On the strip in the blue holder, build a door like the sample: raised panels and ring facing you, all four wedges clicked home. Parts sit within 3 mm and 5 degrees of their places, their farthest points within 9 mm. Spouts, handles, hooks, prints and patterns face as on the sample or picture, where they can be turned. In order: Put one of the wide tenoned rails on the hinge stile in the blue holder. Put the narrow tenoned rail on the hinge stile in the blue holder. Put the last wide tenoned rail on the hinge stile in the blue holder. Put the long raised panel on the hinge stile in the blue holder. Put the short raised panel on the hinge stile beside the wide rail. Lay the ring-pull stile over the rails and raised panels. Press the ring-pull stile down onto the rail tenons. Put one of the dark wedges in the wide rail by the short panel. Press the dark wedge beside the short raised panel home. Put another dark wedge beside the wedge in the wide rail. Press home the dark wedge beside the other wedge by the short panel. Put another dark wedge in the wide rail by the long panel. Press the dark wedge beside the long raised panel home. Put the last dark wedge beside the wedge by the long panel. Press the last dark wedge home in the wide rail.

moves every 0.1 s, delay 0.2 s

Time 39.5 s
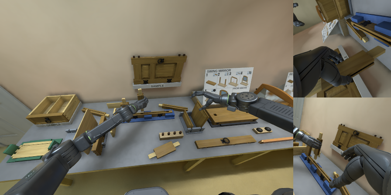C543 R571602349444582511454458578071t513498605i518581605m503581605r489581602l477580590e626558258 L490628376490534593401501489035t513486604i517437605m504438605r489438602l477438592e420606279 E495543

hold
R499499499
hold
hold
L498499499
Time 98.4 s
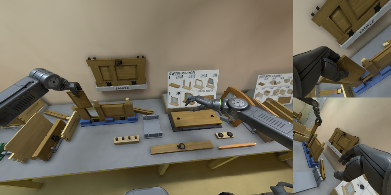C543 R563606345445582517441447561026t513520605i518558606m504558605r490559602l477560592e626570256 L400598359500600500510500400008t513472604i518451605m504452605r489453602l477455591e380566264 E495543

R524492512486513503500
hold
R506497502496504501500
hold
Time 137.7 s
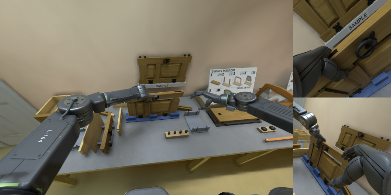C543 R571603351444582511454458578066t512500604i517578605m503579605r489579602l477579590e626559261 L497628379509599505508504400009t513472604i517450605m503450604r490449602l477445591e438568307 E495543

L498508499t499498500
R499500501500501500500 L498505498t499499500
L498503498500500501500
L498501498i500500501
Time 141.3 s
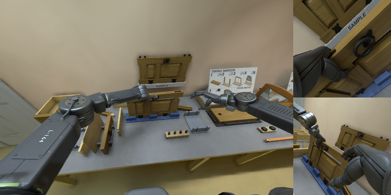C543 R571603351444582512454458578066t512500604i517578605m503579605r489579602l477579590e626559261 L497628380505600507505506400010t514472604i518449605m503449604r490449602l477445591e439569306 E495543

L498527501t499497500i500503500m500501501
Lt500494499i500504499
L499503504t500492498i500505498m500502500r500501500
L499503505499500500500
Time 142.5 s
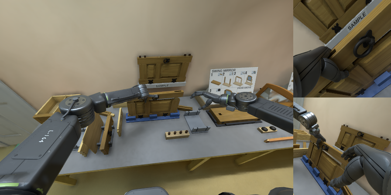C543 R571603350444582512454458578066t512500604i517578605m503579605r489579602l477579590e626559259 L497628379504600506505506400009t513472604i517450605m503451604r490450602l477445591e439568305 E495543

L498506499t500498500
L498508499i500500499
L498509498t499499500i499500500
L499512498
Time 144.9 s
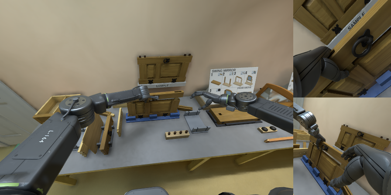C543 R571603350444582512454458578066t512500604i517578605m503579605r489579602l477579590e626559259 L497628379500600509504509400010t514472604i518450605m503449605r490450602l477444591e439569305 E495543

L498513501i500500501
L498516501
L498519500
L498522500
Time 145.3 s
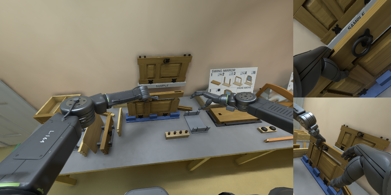C543 R571603350444582512454458578066t512500604i517578605m503579605r489579602l477579590e626559260 L497628379500600509504509400010t514472604i518449605m503449605r490450602l477444591e440569306 E495543

L498525501
L497527501
L497528502500499501500
L499503504499500500500t500499500i500502499
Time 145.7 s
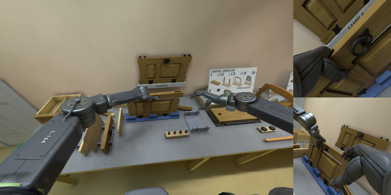C543 R571603351444582512454458578066t512500604i517578605m503579605r489579602l477579590e626559261 L497628380500600509503509400010t513472603i518449606m503449605r490450602l477444591e440570307 E495543

hold
hold
hold
Lt500497500
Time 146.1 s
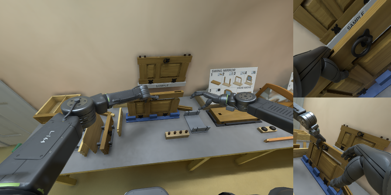C543 R571603350444582511454458578066t512500604i517578605m503579605r489579602l477579590e626559259 L497627379500600507503507400011t513473603i518450605m503449605r490450602l477444591e440569305 E495543

Lt500496500
Lt500495500i500502500m500501500
Rt500501500m500499500r500499500l500499500 L499504500501500500500
Rt500507500i501494500m500494500r500493500l500494502 Lt500497500i499500500m500499500r500499500l500499500
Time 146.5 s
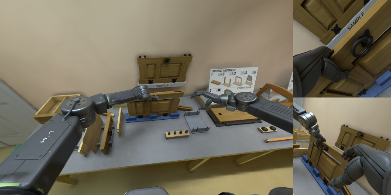C543 R571603350444582512454458578066t512500604i517578605m503579605r489579602l477579590e626559259 L497628379500600508503508400010t513473604i518450605m503449605r490450602l477444591e440569305 E495543

Rt500512500i501489500m500488500r500488500l500489502 L499504499t500504500i500494500m500494500r500493500l500495500
Rt500512500i500488500m500488500r500487500l499489500 Lt500510500i500489500m500489500r500489500l500492500
R499500500t500501500i499500500m500499500r500495500l499498499 L498503499t500512500i500488500m500489500r500489500l500493500
R493499511498503497500t501509500i500496500m500498500r500495500l499498498 Lt500513501l500495500
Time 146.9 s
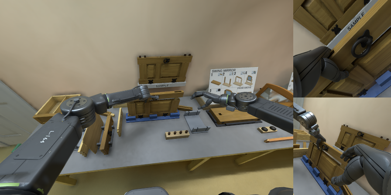C543 R571603350444582512454458578046t512510604i518569605m503568605r489568602l478568594e626559259 L497628379500600508503508400016t512474604i518445605m503445605r490444602l477440592e440569305 E495543

R484497530496507492500t500501500m500497500r500498500l499504499 Lt500513501
R475495547494511488500t500504500r500497500l500498500 L499503498t500512501
R470493556493513486500t500502500m500499500 Lt500512501r500499500
R469491555493514485500t501514497i500493499m500497499 L499497499t500501500
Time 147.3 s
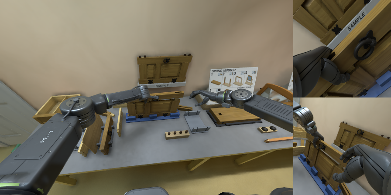C543 R567603358451586511456465583039t513514605i518565605m503565605r489564602l477568592e624560266 L497628379500600508503508400036t513486604i517437605m503437605r490437602l477435592e439570305 E495543

R470491550493515484500t500501500i500498500m500498500e470484556 L499491498t500496500
R471491539493515483500t500507499i500495500m500496500e469480550 L499482498
R472491528494516483500t499494501i500502500m500500501e470480542 L499473498
R473491516494516483500 L499467497t500498500
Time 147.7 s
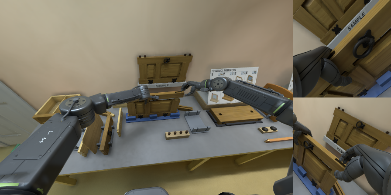C543 R558601375468594508465480592030t513520604i518561605m503563605r489563602l477565592e615557283 L497626378500600509503509400036t513486604i517437605m503437605r490436602l477435592e439568304 E495543

R474492506493516483500m500501500 L499464497
R474494499493515484500 L498465497
R473498495493514484500 L496468495499499500500e495483501
R474504495495511487500 L491477492498498500500e493485501
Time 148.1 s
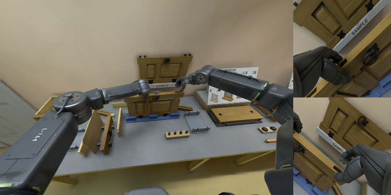C543 R550599378488599504480494598035t512516604i518563605m503563605r489563602l477565592e606551294 L497615378500600509503509400035t513485605i517437605m503437605r490436602l477435592e437563305 E495543

R477512495497507492500 L485487487496496500500
R480517496 L480495484495495500500
R483519497 L478499482495495500500
R487515497 L482500485496496500500
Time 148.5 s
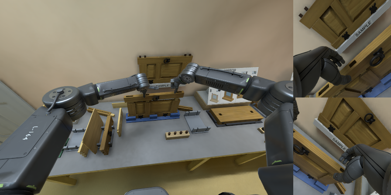C543 R543603377499600500490500599035t512516604i518563605m503563605r489563602l477565592e599550300 L493609375500600505507505400035t513485605i517437605m503437605r490436602l477435592e433559304 E495543

hold
R497503498
hold
hold
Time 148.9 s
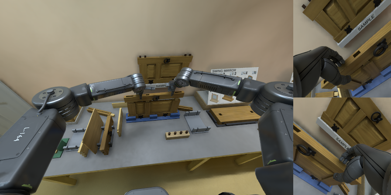C543 R540606377500600500490500599035t512516604i518563605m503563605r489563602l477565592e597552301 L489609371500600502510502401035t513485605i517437605m503437605r490436602l477435592e429559303 E495543

hold
R499505497 L499500498499500500500
R499510496 L499500498498500500500e503494501
R499512496e497502502 L499502498e505493502
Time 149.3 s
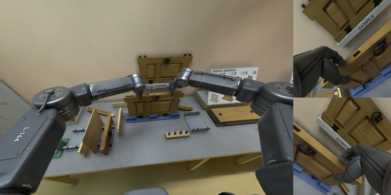C543 R540607377500600500490500599035t512516604i518563605m503563605r489563602l477565592e597552301 L489609371500600501510501401035t513485605i517437605m503437605r490436602l477435592e428559303 E495543

R499510498500500499500e496503503 L499505499e502494500
R499508499e496502503 L499507499e502499500
R499509499 L499508499e502502500
R499509499 L499510499
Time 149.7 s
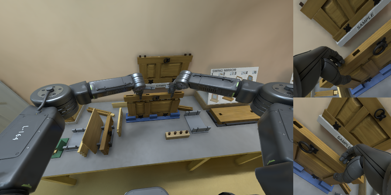C543 R540611376500600500490500599035t512516604i518563605m503563605r489563602l477565592e597553302 L489610371500600500510500401034t513485605i517437605m503437605r490436602l477435592e429556304 E495543

R500510499 L499512499m500499501
R500512500i500500501 L499514499
R500514501 L499517500i501498501
R500516501 L499520500m500498502
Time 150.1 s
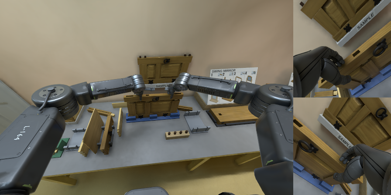C543 R540612377500600501490499599035t512516604i518563605m503563605r489563602l477565592e597554303 L489611372500600502510502401033t513484605i517438605m503438604r490436602l477435592e429557305 E495543

R500519501i500501501 L499522501m500497502
R500521501m500501501 L499525501i501497502
R500523502 L499527502m500496503
R499524503496500499500i501501502 L499529502i501497502
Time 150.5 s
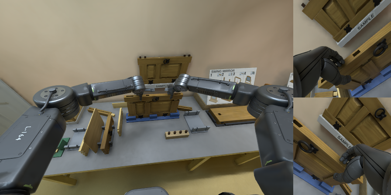C543 R540613379499600504490496599035t512516604i517562605m503563605r489563602l477565592e596555305 L489612374500600504510504401034t513484605i518438604m504438604r490436602l477435592e429558307 E495543

R499526503i501501502 L498531503i501497502
R499505507499500500500 L499505507499500500500i501496502m500496503l500499500
hold
Ri502501501 L499505508m499497503
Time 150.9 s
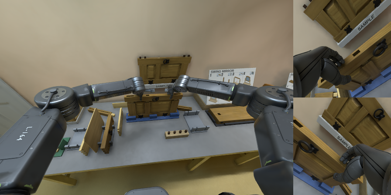C542 R539613380499600505490495599036t512516604i517563605m503564605r489563602l477565592e596556307 L489612375500600506510506401035t513484605i518437605m504437604r490436602l477435592e429559309 E495543

hold
hold
R499505498497499499500 L499508498497500500500m500495503
R499505498496499499500 L499510498496500500500i500498500
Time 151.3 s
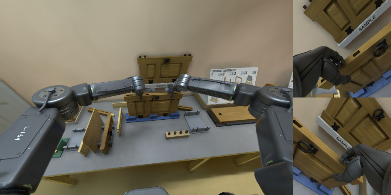C543 R539612379498600506490494599035t512516604i517563606m503564606r489563602l477565592e597555303 L489611373500600506510506401035t513484605i518436606m503437605r490436602l477434592e429558305 E495543

R499506498495499498500 L499513498495500499500
Ri501501500m500499500 L499514498495500499500i500500499m500495502
R499506498496500499500 L499515497495500499500
R499506498496500499500m500499499 L499515498495500500500i499500499
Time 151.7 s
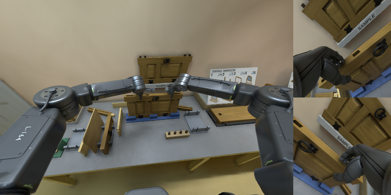C543 R540613378500600502489498599035t512516604i518563606m503564606r489563602l477565592e597555303 L489612373500600503511503401035t513484605i518435606m503438605r490436602l477434592e429558305 E495543

R500505498496500499500 L499516497495500500500i499501500m500494503
R500505498 L500515497
R500505499497499499500 L500514497496500500500m501494503
Ri499501499m500501500 L500513497i500502500
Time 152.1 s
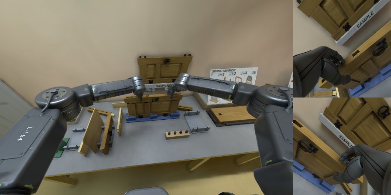C543 R540613377500600499489501599035t512516604i519563606m503562605r489563602l477565592e596555303 L489614372500600501511501401036t513484605i518435605m503437605r490436602l477434592e430559305 E495543

L499510498
R499502499 Lm500495502
Ri499500500
hold
Ri499499501m500500501 Li500502500
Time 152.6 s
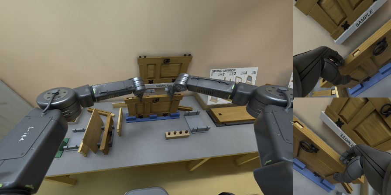C543 R540614377501600498489503599036t512516604i518565605m503563605r489563602l477565592e596555303 L489615372500600500511500401036t513484605i518436605m504436605r490436602l477434592e430560305 E495543

hold
R500503500i500498500 L499510498m499495502
R500506500 L499511498
R500508500 L499512498
R500509500 L498513498i500502500m499495502
R500510500 L498514498
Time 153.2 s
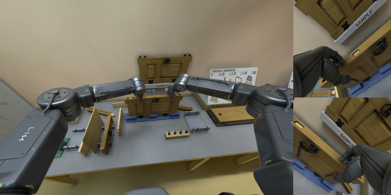C543 R540615377501600498489502599035t512516604i518563605m503563605r489563602l477565592e596556303 L489615372500600500511500401035t513484604i517436605m504437605r490436602l477434592e430560305 E495543

R500511499 L499514499
R500512500i500500501 L499514499
Rm500502501
hold
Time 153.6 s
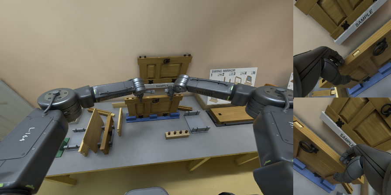C543 R540616378500600499489501599034t512516604i518562605m503562605r489563602l477565592e596556304 L489616373500600500511500401035t513484604i517436605m503437605r490436602l477434592e430561306 E495543

Rm500503501
Ri500501501
Rm500504501 Li501503501
Ri500502501
R500507502m500505501 L499510502
R500502503 L499504503m499495502e503496501
R500491503 L499494503
R500477502i501502501m500503501e500486500 L497483502497501500500e501493502
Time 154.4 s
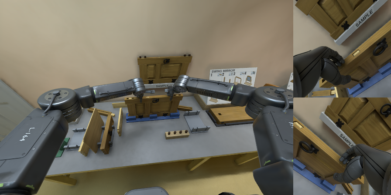C543 R540616378500600499489501599035t512516604i517562605m503563605r489563602l477565592e596556305 L489616373500600500511500401035t513484604i518437606m503436605r490436602l477434592e431560306 E495543

R500459499m500501501e502479498 L488474504500502498500e488487498
R499449496m500498500e502477498 L476468506502504496500i499499499m500501499
R499460494i500499499m500497499e500483499 L459476511505506493500i499498499m501504498
R498478496 L445487516506509491500
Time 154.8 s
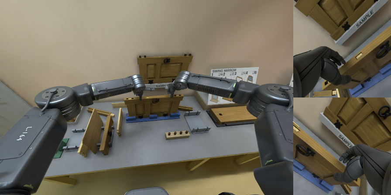C543 R540608376501600497489503599037t512516604i518564606m503566606r489563602l477565592e596551301 L487611372501600498509498400036t513484604i518439606m503432607r490436602l477434592e426556302 E495543

L435496511508511490500
L431499500508511489500m500501500
R499500500 L431499485509511489500m500501500e433508456
L433498474509511489500
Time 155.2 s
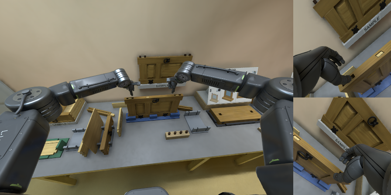C543 R540600376501600497489503599035t512516604i518563605m503563605r489563602l477565592e597548301 L470605377511599505499505400035t513484604i517437605m504436605r490436602l477434592e408557295 E495543

L435497468509511489500
L435498467508512489500
L436499468507512489500
L437499468508511488500
